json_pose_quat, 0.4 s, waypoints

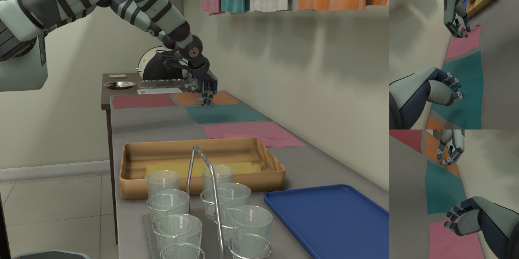R 598 -59 83, 0 0 -100, 77 64 0, 7, tips 12 30 104, 20 50 105, 5 50 106, -8 34 55. L 614 142 85, 1 -2 -100, -63 77 -1, 8, tips 13 -29 105, 20 -50 106, 5 -50 105, -8 -34 56. Base. Camera 241 -1147 342, 27 92 -29, 96 -29 0
{"right": {"position": [0.598, -0.059, 0.083], "rotation": [0.000, -0.424, -0.905, 0.001], "gripper": 0.007, "thumb": [0.012, 0.030, 0.104], "index": [0.020, 0.050, 0.105], "middle": [0.005, 0.050, 0.106], "ring": [-0.008, 0.034, 0.055]}, "left": {"position": [0.614, 0.142, 0.085], "rotation": [0.000, 0.335, -0.942, 0.008], "gripper": 0.008, "thumb": [0.013, -0.029, 0.105], "index": [0.020, -0.050, 0.106], "middle": [0.005, -0.050, 0.105], "ring": [-0.008, -0.034, 0.056]}, "base": [0.000, 0.000, 0.000]}

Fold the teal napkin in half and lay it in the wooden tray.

{"right": {"position": [0.597, -0.060, 0.083], "rotation": [0.000, -0.417, -0.909, 0.000], "gripper": 0.008, "thumb": [0.013, 0.029, 0.105], "index": [0.019, 0.049, 0.105], "ring": [-0.008, 0.034, 0.056]}, "left": {"position": [0.614, 0.140, 0.085], "rotation": [0.000, 0.335, -0.942, 0.007], "thumb": [0.012, -0.029, 0.104], "index": [0.020, -0.050, 0.105], "ring": [-0.008, -0.034, 0.055]}, "base": [0.004, 0.059, -0.001]}
